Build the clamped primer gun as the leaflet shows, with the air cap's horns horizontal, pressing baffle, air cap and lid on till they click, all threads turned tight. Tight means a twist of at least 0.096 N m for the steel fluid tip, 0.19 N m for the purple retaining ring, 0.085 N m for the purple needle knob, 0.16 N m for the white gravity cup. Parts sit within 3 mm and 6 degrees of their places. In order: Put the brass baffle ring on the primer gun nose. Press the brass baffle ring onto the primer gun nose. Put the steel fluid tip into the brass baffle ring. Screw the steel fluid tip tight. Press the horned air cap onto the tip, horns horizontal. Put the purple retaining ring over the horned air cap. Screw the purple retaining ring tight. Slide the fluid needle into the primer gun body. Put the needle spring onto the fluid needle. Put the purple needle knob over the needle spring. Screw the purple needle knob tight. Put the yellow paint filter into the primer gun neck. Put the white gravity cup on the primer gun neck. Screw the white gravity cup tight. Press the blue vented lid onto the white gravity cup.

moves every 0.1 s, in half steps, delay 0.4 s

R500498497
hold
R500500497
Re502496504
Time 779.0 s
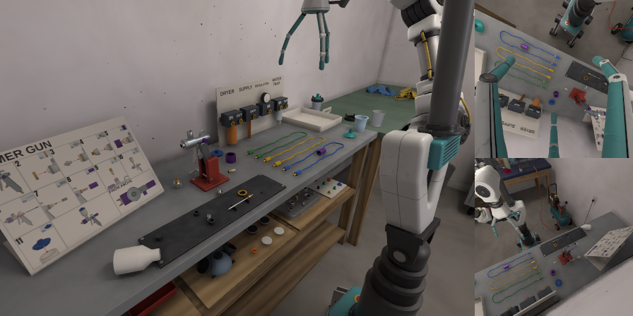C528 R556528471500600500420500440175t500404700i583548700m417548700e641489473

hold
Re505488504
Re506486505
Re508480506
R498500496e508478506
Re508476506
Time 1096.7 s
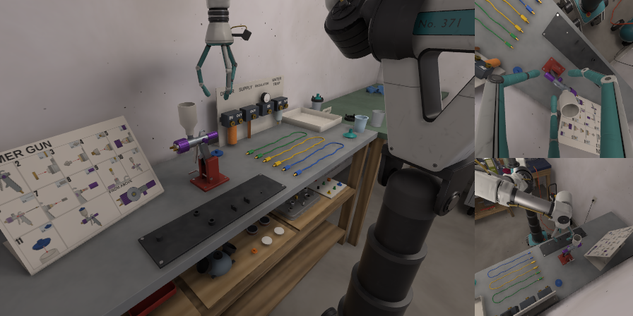C528 R484552458499600499434499425070t500459699i535521699m463521700e565445477

R472620607502550501500
R471620606502550501500e434576535
R472620607502550501500e432584534
R471620606502550501500e432590531
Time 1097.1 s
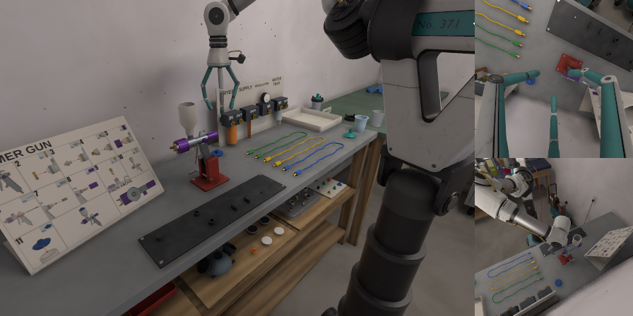C528 R480571476500600499415500448070t500459699i535521699m463521700e557452481

R473616602502550501500e432594527
R473608595503546502500e436594522
R476596585503542502500
R480584573504534501500
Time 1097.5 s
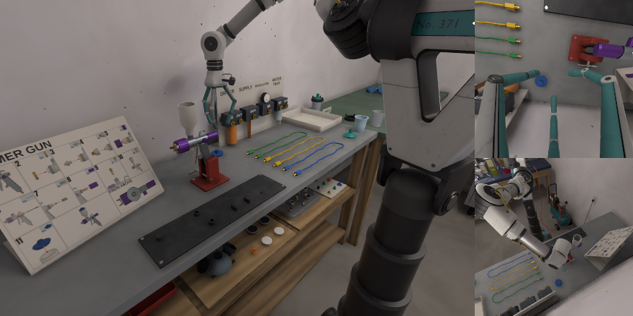C528 R475591493500600499404500474070t500459699i535521699m463521700e547463486

R486572552503526500500
R492560531
R496538512502508501500
R500520503
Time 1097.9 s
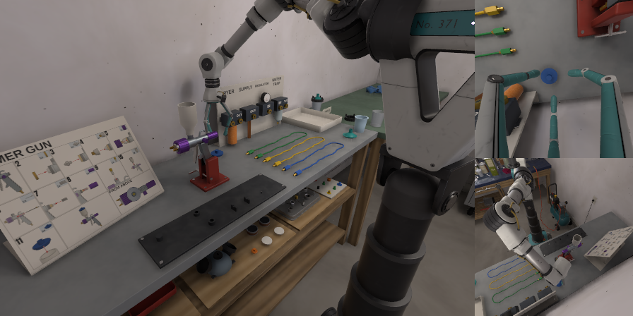C528 R470608508500600499400500498070t500459699i535521699m463521700e538476489

hold
hold
hold
hold
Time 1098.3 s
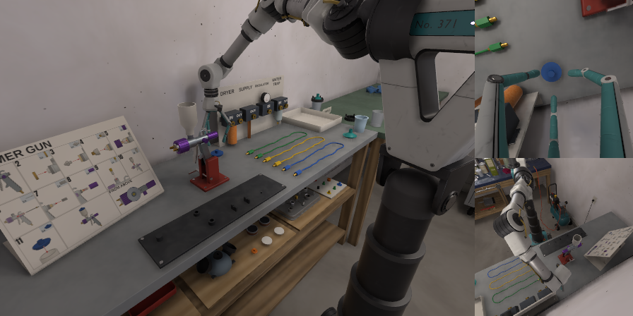C528 R469616513500600500400500504070t500459699i535521699m463521700e533482489

hold
R501496496
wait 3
R502504497t500502501i498499501m502499500
R507510498t500508501i493496501m507496500
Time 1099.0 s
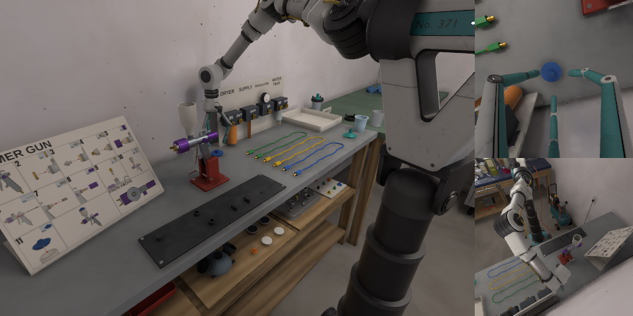C528 R469616512500600500400500505070t500459699i535521699m463521700e533482489

R511518496t500512500i490494500m510494500
R512522497t500513500i489494500m510494500
R511526496t500506500i490494500m511494500
R510528497t500505500i496497500m505497500
R505526496t500504500i496498500m505497500
